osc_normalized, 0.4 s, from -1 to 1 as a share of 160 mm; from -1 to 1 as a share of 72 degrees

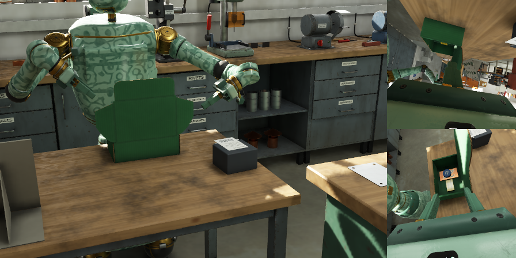R 547 -177 256, 2 71 -70, 100 -2 0, 58. L 577 241 171, -2 -86 -52, 100 -3 0, 0. Base. Camera 2147 -378 644, -89 32 -32, 35 94 -2

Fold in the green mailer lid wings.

[0.312, 0.131, -0.001, 0.056, 0.000, 0.002, -0.06, 0.000, 0.000, 0.000, 0.000, 0.000, 0.000, 1.00, 0.000, 0.000, 0.000]
